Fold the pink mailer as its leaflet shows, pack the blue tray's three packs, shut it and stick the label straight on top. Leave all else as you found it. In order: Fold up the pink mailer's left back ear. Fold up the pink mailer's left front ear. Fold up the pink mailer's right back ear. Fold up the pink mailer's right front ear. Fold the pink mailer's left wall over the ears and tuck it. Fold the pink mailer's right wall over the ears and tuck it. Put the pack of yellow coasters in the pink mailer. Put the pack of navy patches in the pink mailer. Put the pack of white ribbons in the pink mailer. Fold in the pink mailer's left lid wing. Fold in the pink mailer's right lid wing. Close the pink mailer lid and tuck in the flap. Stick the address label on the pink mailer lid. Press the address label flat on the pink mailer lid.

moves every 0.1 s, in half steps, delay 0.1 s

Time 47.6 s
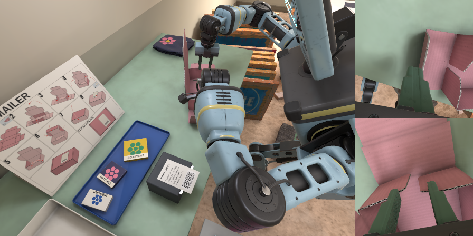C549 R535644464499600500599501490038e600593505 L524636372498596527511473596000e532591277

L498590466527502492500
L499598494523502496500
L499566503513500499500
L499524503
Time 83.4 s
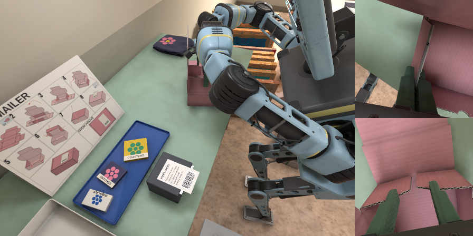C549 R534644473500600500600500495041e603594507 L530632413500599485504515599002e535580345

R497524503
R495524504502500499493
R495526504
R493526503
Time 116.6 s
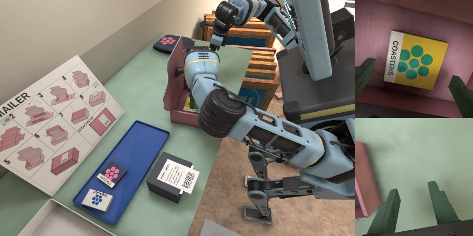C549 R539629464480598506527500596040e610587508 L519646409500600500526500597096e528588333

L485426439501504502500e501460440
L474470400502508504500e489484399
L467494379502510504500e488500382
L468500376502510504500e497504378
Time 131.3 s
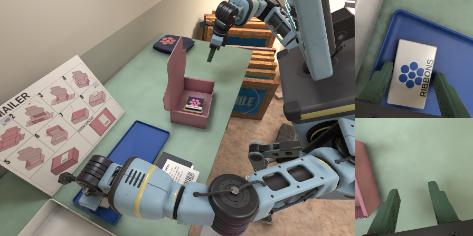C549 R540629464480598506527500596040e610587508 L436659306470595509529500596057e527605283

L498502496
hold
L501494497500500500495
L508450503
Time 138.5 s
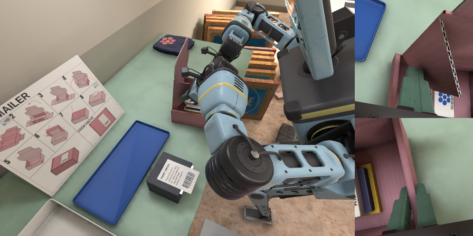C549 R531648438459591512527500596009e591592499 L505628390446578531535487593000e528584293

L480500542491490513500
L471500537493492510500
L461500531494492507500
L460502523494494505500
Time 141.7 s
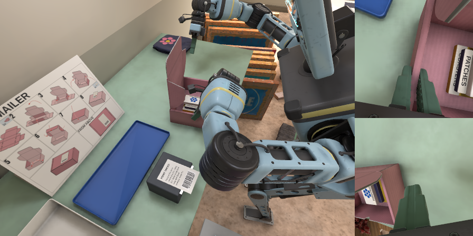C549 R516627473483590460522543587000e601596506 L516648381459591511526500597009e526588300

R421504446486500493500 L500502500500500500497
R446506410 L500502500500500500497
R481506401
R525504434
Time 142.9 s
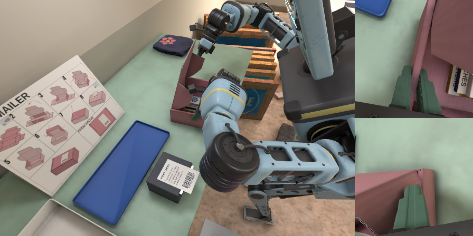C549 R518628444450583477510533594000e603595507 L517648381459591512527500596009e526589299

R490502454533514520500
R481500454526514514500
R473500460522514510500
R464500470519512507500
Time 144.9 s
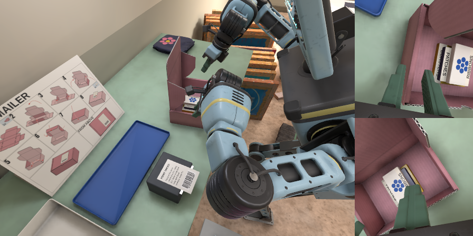C549 R527618424466593513562512578000e583576484 L517638379469588536525471593024e529590286

R491432489475562487500 L499510498539518451500
R485428487477564488500 L498514501519524450500
R483424486479566492500e495458454 L499518503504526456500
R479420483482566495500 L502520505500518476500
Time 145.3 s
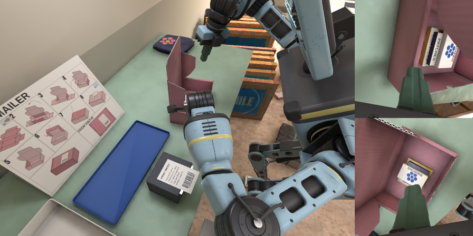C549 R524602421480598508591516537000e581570477 L517640379506582557520443580000e532603273

R473416484485566496500 L504518505
R463416482486566498500
R450428487488560499500 L502508499499500498500
R434462499493538499500
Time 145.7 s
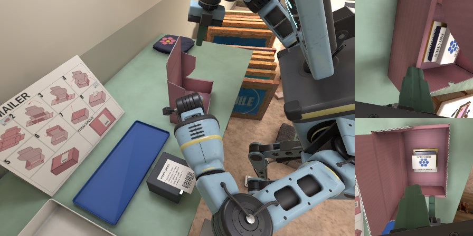C549 R518584417486599505598515487000e579561463 L517642379514581557521441578000e531606275

R421492510496516500500
R424504512498506501500 L503508501
R455504507
R485502505501500502500
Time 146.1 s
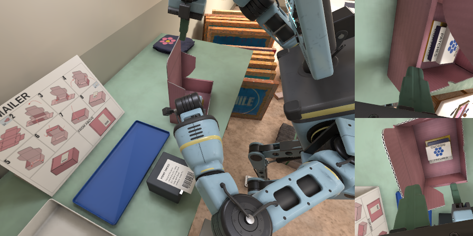C549 R505581418487599503596513473000e573562447 L517642380515580558520441578000e531607275

hold
hold
hold
R496504500
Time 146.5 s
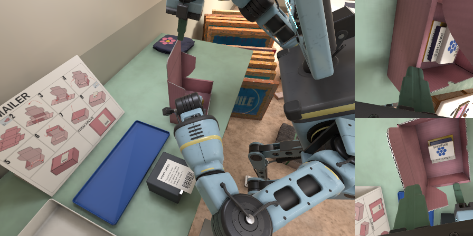C549 R503582419487599504595514473000e572562445 L517642380515580558520441578000e531607275

R478522505500498500500 L502514499
R464540508500496500500 L502520499
R472536506
R491522500
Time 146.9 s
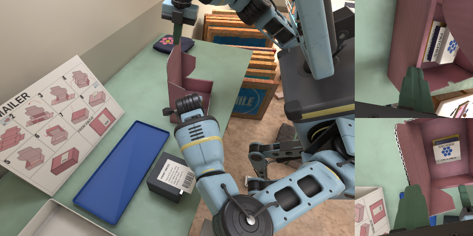C549 R498587420487599503596514475000e570565444 L517643380515580558521440577000e531607274

R515512495
R533516491 L503520501
R542520490
R542524490
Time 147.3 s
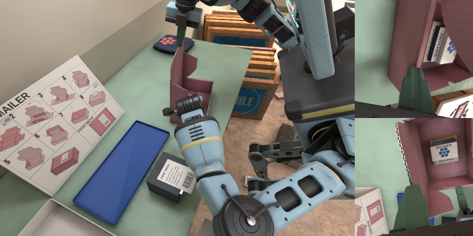C549 R503588418486599504596515475000e571565450 L517643380514580559521440577000e531607274

R538528492e519494542
R533532491e516498535
R533540491
R532550492
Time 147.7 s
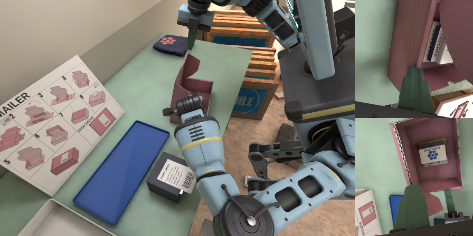C549 R512590416485599504596515475000e576563458 L517643379514580559520440577000e531607274

R527560492
R522562495
R514566496
R502568499
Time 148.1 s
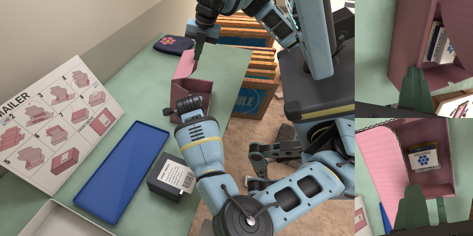C549 R518601415486599504596515475000e577565466 L517643380515580558521440577000e531607274

R490562502
R478552505
R472544506
R468538508
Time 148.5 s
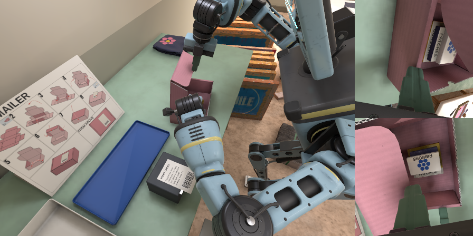C549 R516613415486599503596514475000e575571469 L517643380515580558521440577000e531607274

R468532508
R468524508
hold
R498500501
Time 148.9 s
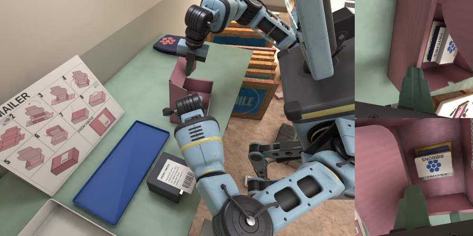C549 R510618417486599503596514475000e572575468 L517643380515580558521440577000e531607274

R527472492
R545446488500500500510e524462504
R522436495498500496500
R486440504499500492500
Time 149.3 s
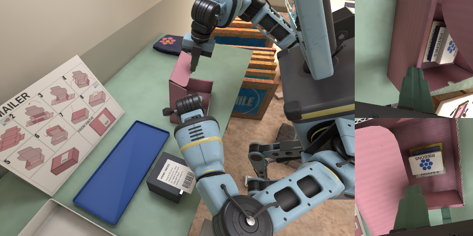C549 R515612415486599503596514475000e575571468 L517643380515580558521440577000e531607274

R467444509498500490500
R462446508498500490540
R458458510497500488540
R455474512497500488532
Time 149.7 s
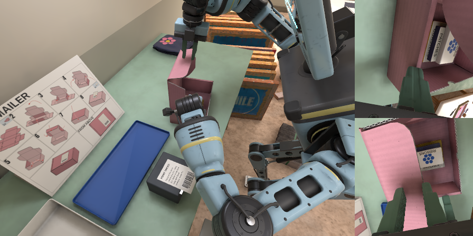C549 R509598417494600501597506475031e573568460 L517643380515580558521440577000e531607274

R461486511498500490500
R480494505
hold
hold
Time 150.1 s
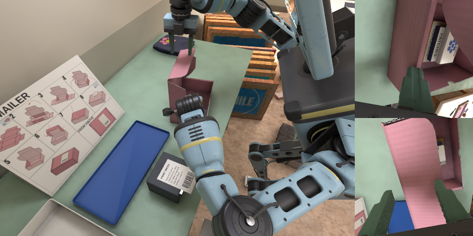C549 R503595418500600500597500475056e568569448 L517643380515580559521440577000e531607274

hold
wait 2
R496502502
hold
R496502500
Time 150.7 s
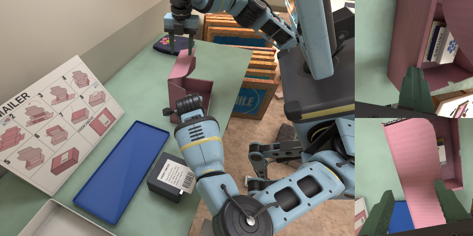C549 R503595418499600500597501475056e569569448 L517643380515580558521440577000e531607274

hold
hold
R488520503 L502522499
R478540505
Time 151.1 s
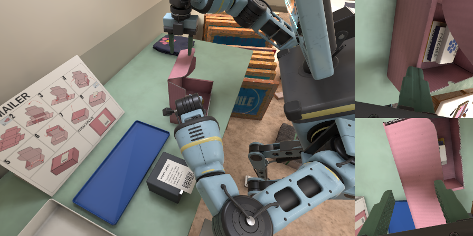C549 R503595418500600500597500475056e568569448 L517643380515580558521440577000e531607274

R485548505
R496544502
R506534499
R514528498500500500493
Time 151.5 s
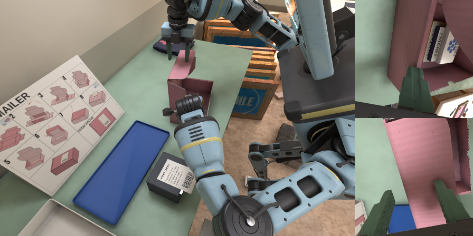C549 R501604419500600500597500475056e567573451 L517643380515580559521440577000e531607274

R530526493
R545528488499500498494
R551530488e519496546
R550534488
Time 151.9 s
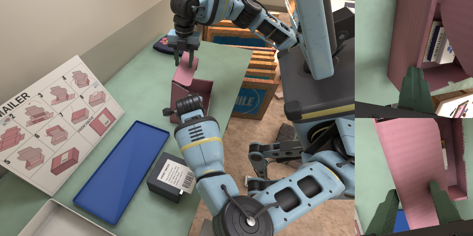C549 R507609417500600500597500475043e569574459 L517643380515580559521440577000e531607274

R543536489
R540540491501500502500
R535544491505500515497
R535548491510500531500
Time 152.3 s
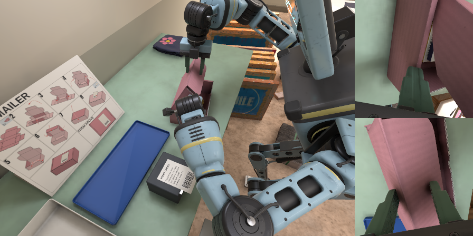C549 R518616415498600500597502475044e572574468 L517643380515580559521440577000e531607274

R532552492511500539500e522508543
R528552494510500542500e516518539
R522550495510500542500
R516546497509500540500
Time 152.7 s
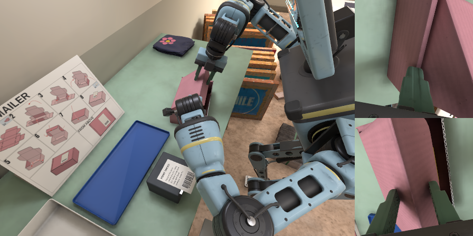C549 R525626413471595508592530476042e577575476 L517643379515580559521440577000e531607274

R510538498507500530500
R506534499505500520500
R504532498502500510500
R502528499
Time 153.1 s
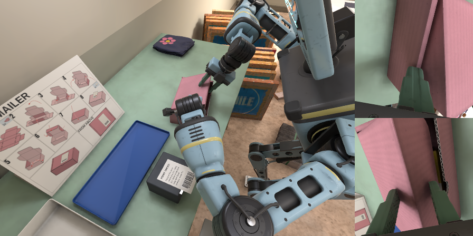C549 R528633412450586512583551479042e578576478 L517643379515580559521440577000e531607274

R503516501495502480500
R506506499491502460522
R514508496488500449500
R521512493486498445500e488520497 L502518499
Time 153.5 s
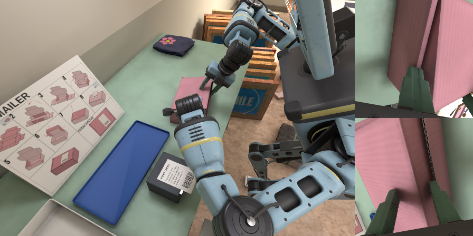C549 R530637412460591511588542477050e577578478 L517643379515580559521440577000e531607274

R517514494487498451500 L500490491495498498500
R509512496489500461500 L499460478493498503528
R504514498493500475500 L498444461488514521500
R502518499496500486500 L498450446481530540500e512452483
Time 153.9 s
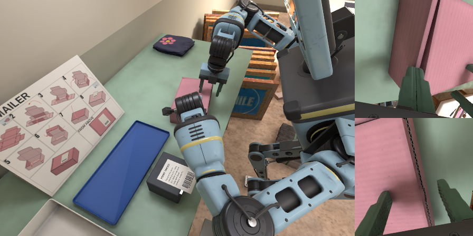C549 R533640411490600502596510475064e574583477 L517641378515581557520441578000e531605273

R500518500 L496458438478538548500
R500510500 L495460436476540548500
R500492500 L494460439476540548500
R498474505500500500483 L495460441476538548500
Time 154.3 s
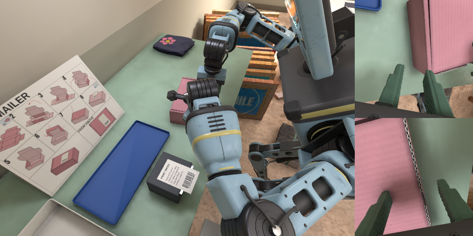C549 R533643411499600500597501475064e573586477 L516629365498591542556466576028e535597269

R487448530500502500500 L495458441476538548500
R475430555500504500500 L495458445479536545500
R452428564500510500500 L496474467486522526500
R432436557500514500500e506478493 L497492488493508510500
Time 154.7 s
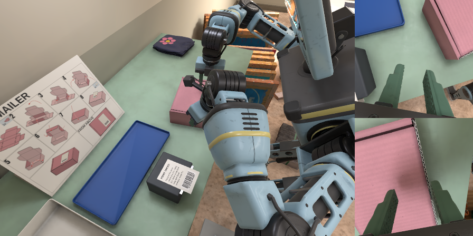C549 R532635415500600500597500474047e576582479 L515621353478593530579499561028e540592263

R421440553500516500500e494478476
R426444549500516500500e489482472
R455466531502510499500
hold
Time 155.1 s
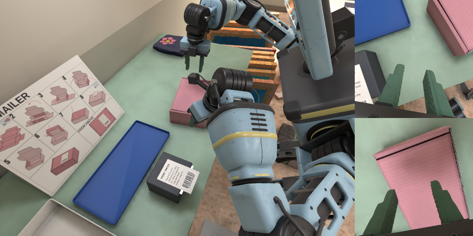C549 R515619429500600499593499463047e575578476 L515619350472592528583509555028e541592263

hold
hold
R500500500
hold
